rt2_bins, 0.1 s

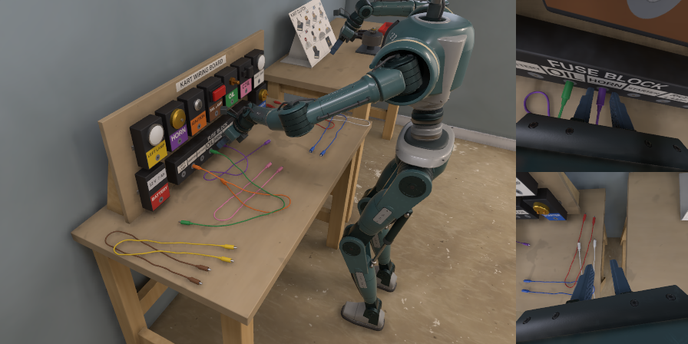R 436 -366 278, 49 13 -86, 25 -97 0, 28. L 644 245 72, 65 1 -76, -1 -100 -2, 28. Base. Camera -91 1324 882, 38 -71 -59, -88 -47 -1

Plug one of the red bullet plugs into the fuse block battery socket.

0 133 130 123 128 126 125 189 125 128 131 128 128 128 189 128 128 128
